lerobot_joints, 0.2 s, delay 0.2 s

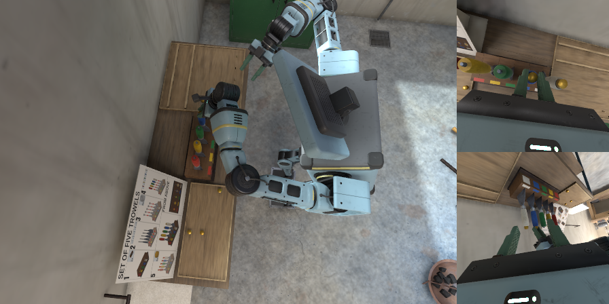R joints 98 88 -48 140 104 -57 7, 392 -241 308, 51 57 -65, -75 66 0, 56. L joints 128 3 -88 83 -107 88 80, 569 -58 267, 51 -1 -86, 0 -100 1, 19. Torso joints 424. Base. Camera 425 428 1282, 1 -31 -95, -99 -11 2
{"right_j1.pos": 97.9, "right_j2.pos": 88.0, "right_j3.pos": -47.8, "right_j4.pos": 140.4, "right_j5.pos": 103.8, "right_j6.pos": -56.8, "right_j7.pos": 7.2, "right_grip.pos": 51, "left_j1.pos": 128.4, "left_j2.pos": 3.2, "left_j3.pos": -88.2, "left_j4.pos": 82.7, "left_j5.pos": -106.8, "left_j6.pos": 88.1, "left_j7.pos": 79.7, "left_grip.pos": 17, "t1.pos": 423.7, "forward.pos": 0.0, "left.pos": 0.0, "turn_left.pos": 0.0}

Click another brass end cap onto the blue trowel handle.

{"right_j1.pos": 98.0, "right_j2.pos": 88.0, "right_j3.pos": -47.7, "right_j4.pos": 140.5, "right_j5.pos": 103.9, "right_j6.pos": -56.9, "right_j7.pos": 7.2, "right_grip.pos": 51, "left_j1.pos": 129.0, "left_j2.pos": 2.9, "left_j3.pos": -87.6, "left_j4.pos": 81.8, "left_j5.pos": -105.6, "left_j6.pos": 89.0, "left_j7.pos": 78.7, "left_grip.pos": 0, "t1.pos": 423.4, "forward.pos": -0.1, "left.pos": 0.1, "turn_left.pos": 0.0}
